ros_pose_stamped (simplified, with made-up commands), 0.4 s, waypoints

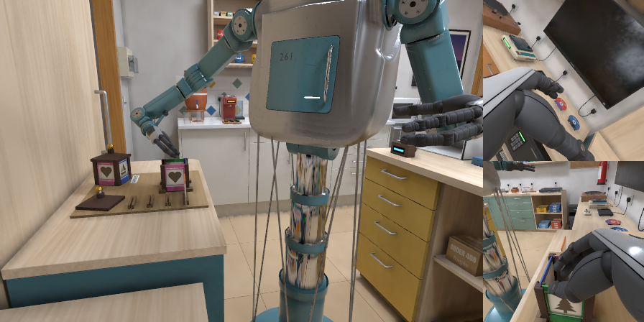R 179 -463 131, -43 57 -70, 73 67 10, 16, tips 15 31 124, 24 62 125, 6 63 125. L 327 307 326, 29 -95 -15, -94 -31 16, 96, tips 15 12 123, 21 -106 124, 4 -106 125. Base. Camera 834 395 375, -75 -62 -25, -64 77 1
right_pose: {position: {x: 0.1794, y: -0.4634, z: 0.1309}, orientation: {x: -0.353, y: -0.852, z: -0.198, w: 0.332}}
right_gripper: {position: 0.0164}
right_thumb: {thumb_x: 0.0152, thumb_y: 0.0310, thumb_z: 0.1245}
right_index: {index_x: 0.0236, index_y: 0.0622, index_z: 0.1249}
right_middle: {middle_x: 0.0062, middle_y: 0.0625, middle_z: 0.1249}
left_pose: {position: {x: 0.3273, y: 0.3068, z: 0.3261}, orientation: {x: 0.645, y: -0.399, z: 0.489, w: 0.430}}
left_gripper: {position: 0.0960}
left_thumb: {thumb_x: 0.0151, thumb_y: 0.0119, thumb_z: 0.1231}
left_index: {index_x: 0.0212, index_y: -0.1056, index_z: 0.1243}
left_middle: {middle_x: 0.0041, middle_y: -0.1061, middle_z: 0.1253}
base: {forward: 0.0000, left: 0.0000, turn_left: 0.000}

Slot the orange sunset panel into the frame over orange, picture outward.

right_pose: {position: {x: 0.1866, y: -0.4670, z: 0.1577}, orientation: {x: -0.522, y: -0.755, z: -0.273, w: 0.287}}
right_gripper: {position: 0.0163}
right_thumb: {thumb_x: 0.0152, thumb_y: 0.0308, thumb_z: 0.1243}
right_index: {index_x: 0.0234, index_y: 0.0629, index_z: 0.1247}
right_middle: {middle_x: 0.0062, middle_y: 0.0634, middle_z: 0.1253}
left_pose: {position: {x: 0.3275, y: 0.3067, z: 0.3262}, orientation: {x: 0.646, y: -0.399, z: 0.489, w: 0.430}}
